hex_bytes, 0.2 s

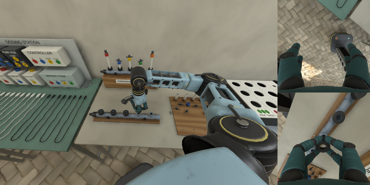R -1 460 309, 0 100 0, -55 0 83, 4, tips 20 -10 129, 19 10 129, -19 14 131, -19 -17 131. L -462 321 -24, 0 100 0, 87 0 49, 112, tips 19 66 131, 19 -66 131, -19 -66 131, -19 66 131. Base. Head -29 47. Camera 1389, 0 73 68, 100 0 0

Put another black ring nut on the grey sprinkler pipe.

8007FD8237FE7EC7E3FFF800800800800800800800800800800800800800800800800800800000800800800800800800800800800800800800800800800800800
